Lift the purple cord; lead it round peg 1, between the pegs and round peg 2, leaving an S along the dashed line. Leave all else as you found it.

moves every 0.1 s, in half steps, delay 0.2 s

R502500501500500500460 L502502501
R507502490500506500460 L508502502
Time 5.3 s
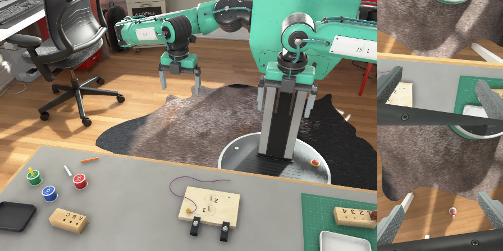C539 R487648479500600500595500468110e437624551 L557628417500600500595500469110e648585401

R515506471500516500460e502528446 L516500503
R525508447500526500460e502530417 L531500501
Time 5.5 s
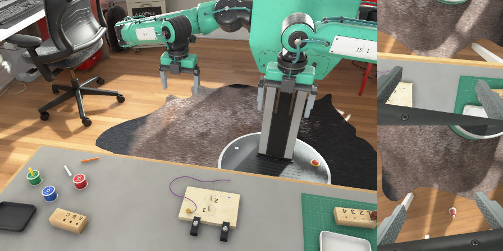C539 R487648479500600500594500467093e437624551 L557628417500600500595500469110e648585401

R534508431499532502471e505526397 L546502501
R539510422499536502500e508516394 L562502502
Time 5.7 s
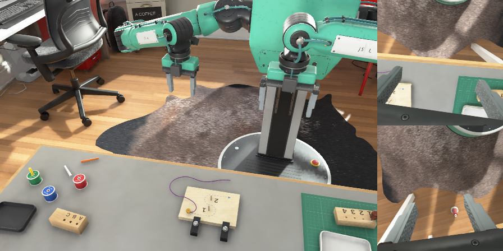C539 R489649475500600500592500460058e437627546 L559628417500600500595500469110e650585401

R537512421500540500500e512504401 L572500503
R536514423500540500500e514494408 L580500504
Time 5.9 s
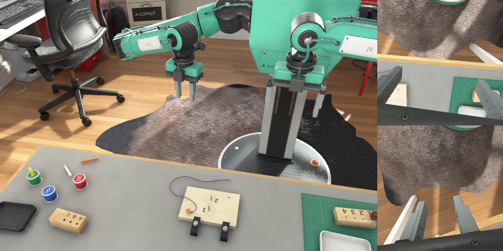C539 R493650467500600500586500449040e438630536 L564628417500600500595500469110e654585401

R536516423498538501500e513486416 L587502504
R537516421498538501500e515480419 L589500504
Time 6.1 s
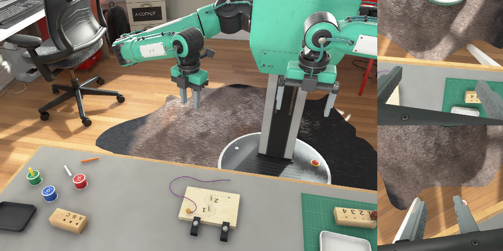C539 R496651458500600501578500437040e439631525 L572628418500600500595500469110e661586401

R537518421498540499500e518476422 L591500505
R536520423498540499500e518472426 L587502504
